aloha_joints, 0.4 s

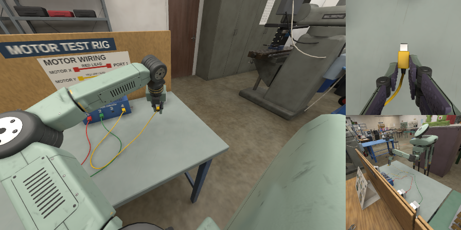R joints -22 109 74 106 84 89 -52, 668 -298 985, 31 -17 -94, -57 -82 -4, 17. Torso joints 597. Base. Camera 224 -53 1339, 62 -48 -62, -61 -79 0
[-0.388, 1.908, 1.291, 1.849, 1.470, 1.546, -0.909, 0.14, 0.597, 0.000, 0.000, 0.000]

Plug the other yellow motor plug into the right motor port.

[-0.027, 1.954, 1.492, 1.442, 1.523, 1.597, -1.083, 0.00, 0.597, 0.000, 0.000, 0.000]
